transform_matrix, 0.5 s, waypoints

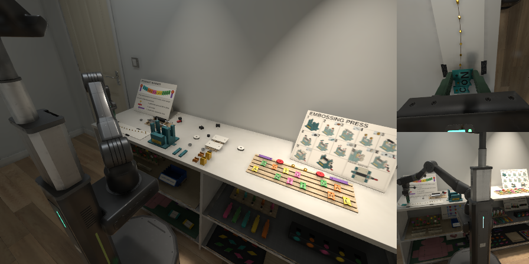R 433 598 48, 0 0 -100, -100 0 0, 45. Base. Camera -315 -644 654, 75 45 -49, 52 -86 1
matrix: -0.003 -1.000 0.005 0.433 -1.000 0.003 0.000 0.598 0.000 -0.005 -1.000 0.048; gripper: 0.045
base: 0.000 0.000 0.000

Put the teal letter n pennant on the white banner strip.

matrix: -0.003 -1.000 0.005 0.430 -1.000 0.003 0.000 0.609 0.000 -0.005 -1.000 0.033; gripper: 0.035
